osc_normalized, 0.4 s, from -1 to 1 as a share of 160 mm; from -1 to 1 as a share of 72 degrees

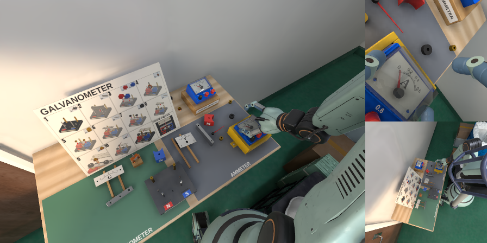R 393 -89 106, 60 28 -75, 71 -63 32, 88, tips 0 -59 146, 36 21 146, -46 29 147. Base. Camera 40 205 678, 53 -3 -85, -7 -100 0

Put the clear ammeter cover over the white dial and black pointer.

[0.001, 0.000, -0.008, 0.000, 0.000, 0.000, -0.02, 0.000, 0.034, -0.005, -0.043, -0.022, -0.009, 0.048, -0.026, -0.008, 0.000, 0.000, 0.000]
